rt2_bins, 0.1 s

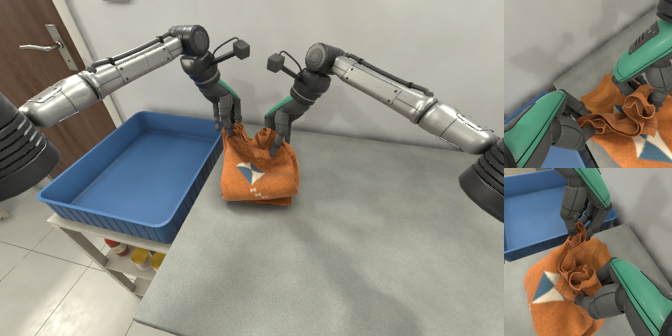R 615 -34 896, -52 13 -84, 76 51 -40, 2, tips 23 35 125, 21 54 127, 4 50 125, -12 46 120, -28 49 109. L 662 71 915, -41 -9 -91, -87 35 36, 0, tips 14 -42 123, 22 -57 126, 3 -57 126, -13 -50 122, -27 -51 109. Base. Head 2 32. Camera 190 3 1238, 72 3 -69, 3 -100 -1

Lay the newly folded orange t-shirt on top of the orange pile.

0 129 128 127 128 127 128 254 128 128 128 128 128 128 128 128 128 128 128 128 128 128 128 129 128 127 128 128 128 255 128 128 128 128 128 128 128 128 128 128 128 128 128 128 128 128 128 128 128 128
